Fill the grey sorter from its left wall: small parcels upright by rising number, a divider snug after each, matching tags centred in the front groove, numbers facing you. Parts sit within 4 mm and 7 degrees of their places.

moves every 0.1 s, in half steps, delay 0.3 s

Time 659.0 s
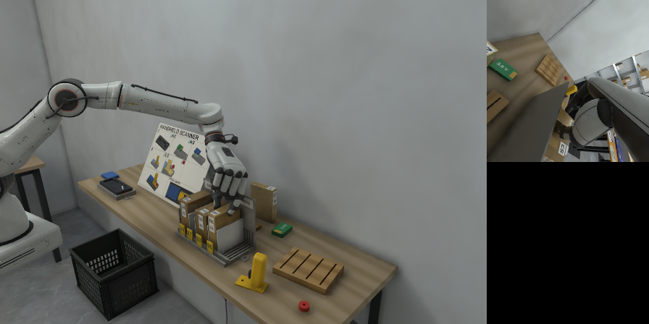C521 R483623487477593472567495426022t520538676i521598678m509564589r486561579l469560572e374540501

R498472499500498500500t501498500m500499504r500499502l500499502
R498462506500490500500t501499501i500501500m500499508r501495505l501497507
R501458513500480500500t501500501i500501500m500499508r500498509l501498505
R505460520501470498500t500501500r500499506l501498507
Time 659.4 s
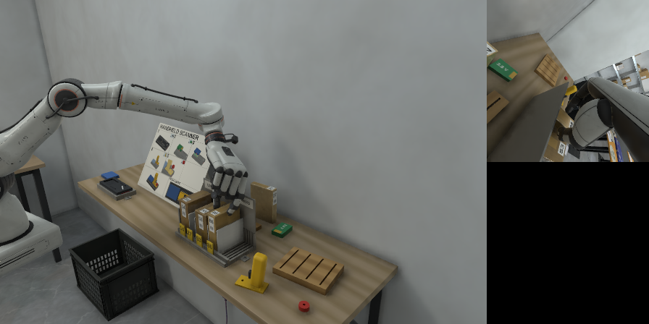C521 R483622487477593472567495426024t520535676i521597678m509564589r486561579l469560572e374540501

R508462525502464499500m500497506r500500503l501499506
R511462530503464497500m500498506r500500503
R514466533503462497500t500501500i500499500m499500507r500500506l501499503
R516476535505462497500m500501503r500500503
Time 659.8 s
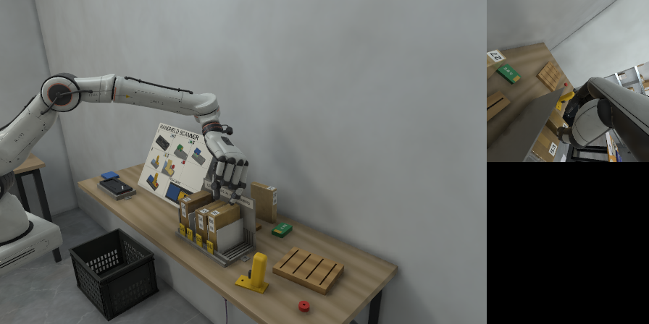C521 R485613491482593468579495439024t521535677i522598678m509562597r486557588l469556580e367533501

R519484538504462499500m500501502r500500503
R521490539505462497500m500501501
R520496540505462497500i500499500
R521500539505464497500
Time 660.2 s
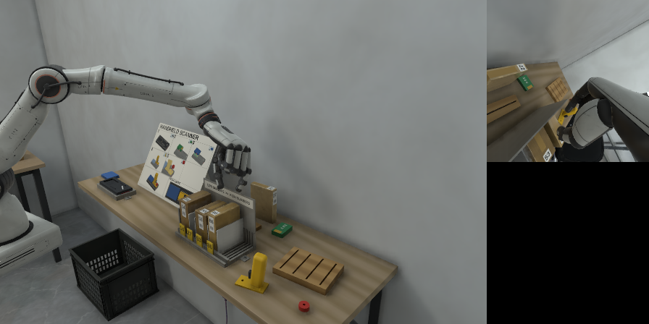C521 R488608497491594466592495461022t521536676i522598678m509561604r486557592l470555584e363529500

R523504537505464497500
R523508537506462500500
R521508537506462500500i499499500
R524508535505462497500t500504499i500495499m500500499r500500499l500501499
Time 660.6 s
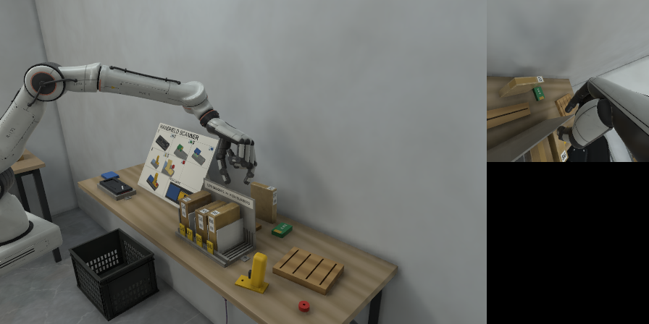C521 R495607507502594467599495491022t521536676i522597678m509562605r486557593l470555584e362528499

R524510533505462497500t500501500i500499500m500500501r500500501l500501500
R524514533506462500500m500500501l500500501
R522514535506464500500t500498500i500501500
R524514535506462500500t500500501
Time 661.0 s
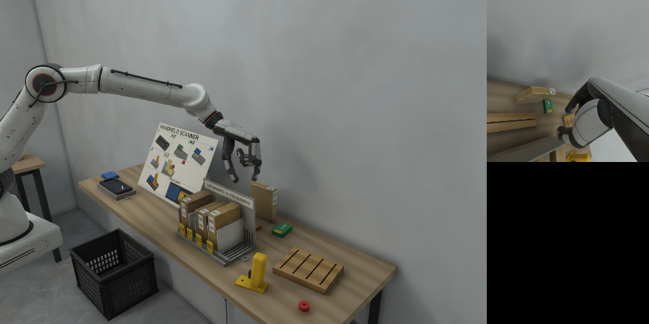C521 R500610515510595470598496520019t521538676i522595678m509562604r486557593l470556584e364529498

R524514533506462500500i499499500
R524516533506462500500
R522516533506462502500t500501500i499500500
R521514530506466502500i500499500
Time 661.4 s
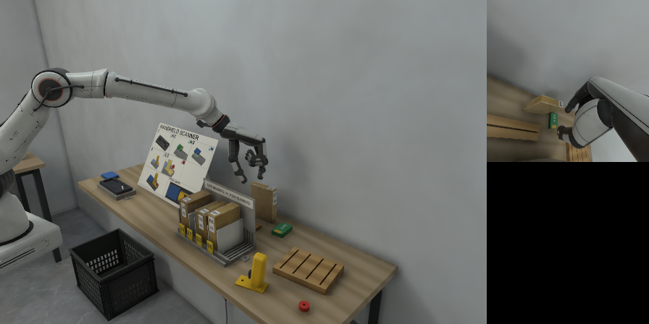C521 R506613523517596476589496546021t521537677i522596678m509562606r486557594l470555585e369534497

R516512525506472500500
R512508518504478499500
R507506512504486501500
R502502507502494501500
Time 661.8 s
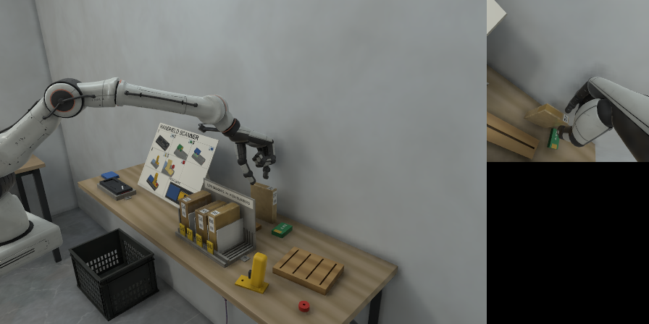C521 R511616530521596482575496566020t521538677i521596678m509562605r486557594l470555585e375540497

hold
hold
hold
hold
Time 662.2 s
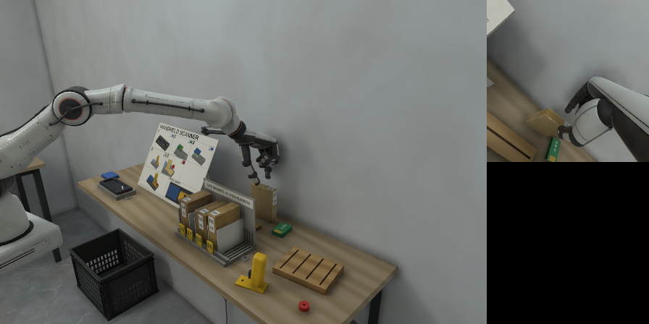C521 R514618533522596485567496574020t521538677i522596678m509562605r486557594l470555585e379545497

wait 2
R501506498502500501500
R503514497
R501526496
R501528498501500498500
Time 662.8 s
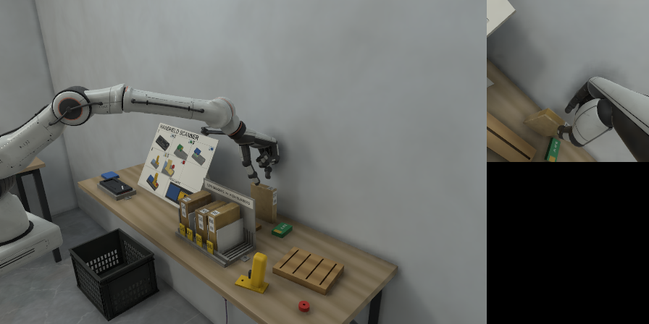C521 R514618533522596486567495574020t521538677i522596678m509562605r486557594l470555585e379545496

R499524498
R498518499
R498508499
hold
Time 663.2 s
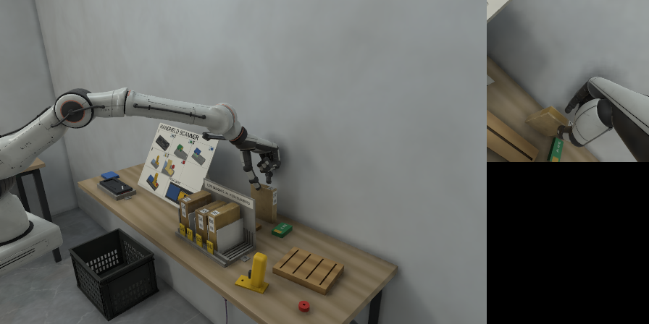C521 R514623532522597486567495574020t521538677i522596678m509562605r486557594l470555585e380547496

hold
Rt500504500i500496500
Rt500506500i500494500
Rt500506500i500494500
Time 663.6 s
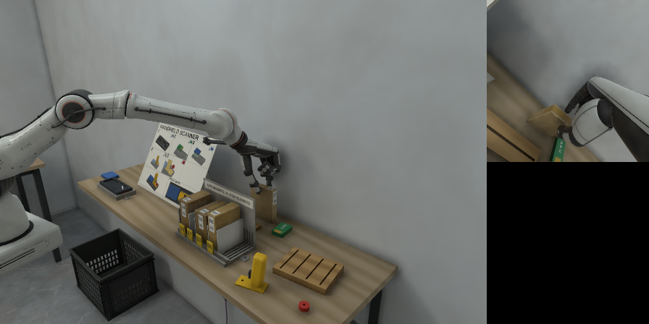C521 R515626532522596486567495574020t521538677i522596678m509562605r486557594l470555585e381547496

Rt500506500i500494500
Rt500506500i501494500
Rt500501500i500496500
Rt501506498i501494498m500500499r500500499l500500499
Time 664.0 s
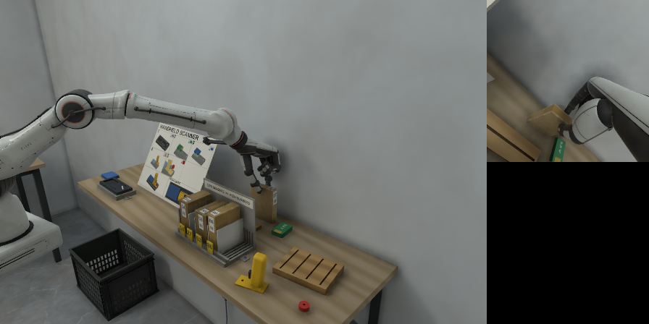C521 R515626532522596486567495574011t521544677i522590678m509562606r486557594l470555585e381547496

Rt501511496i502489496m500500495r500500496l501500496
Rt501516495i502486495
Rm500500495r500500496l501501496
Rt501515496i502486496m500500495r500500496l501501496
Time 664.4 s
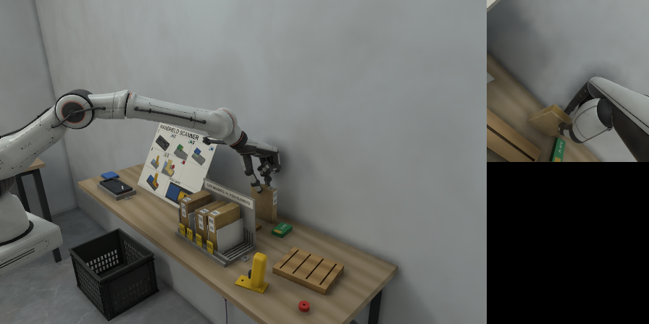C521 R515626532522597486567495574008t522545677i522587678m509562604r486557593l470555584e381547496

Rr499500496
Rm500500496r499500496l501501497
R496494499m500500496r500501496l500501497
R496484499
